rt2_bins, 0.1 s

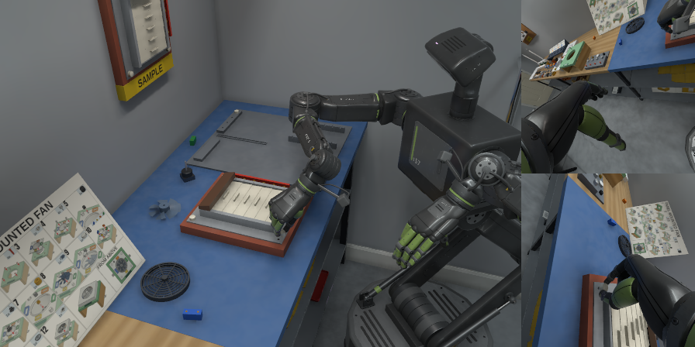R 531 -6 869, 13 -27 -95, 93 36 3, 5, tips 16 32 124, 16 60 125, 7 45 63, -10 42 56, -22 42 50. L 322 301 1000, 0 0 -100, -100 0 0, 96, tips 15 12 123, 21 -106 124, 4 -106 125, -13 -107 122, -28 -104 102. Base. Camera 881 940 1744, -25 -79 -56, -95 32 -3

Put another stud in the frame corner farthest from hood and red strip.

0 128 127 126 128 128 128 255 128 128 128 128 128 128 128 128 128 128 128 128 128 128 128 128 128 128 128 128 128 0 128 128 128 128 128 128 128 128 128 128 128 128 128 128 128 128 128 128
